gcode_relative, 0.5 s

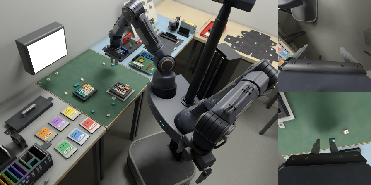R 238 -528 72, 1 0 -100, 44 -90 0, 30. L 327 412 358, 0 0 -100, 0 100 0, 110. Base. Camera 707 623 1054, -37 -60 -71, -90 42 11

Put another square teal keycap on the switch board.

T1 G91 G1 X-10.0 Y-43.6 Z-28.9 A-0.2 B0.2 C-1.0 S29.9
T2 G91 G1 X0.1 Y-0.9 Z0.3
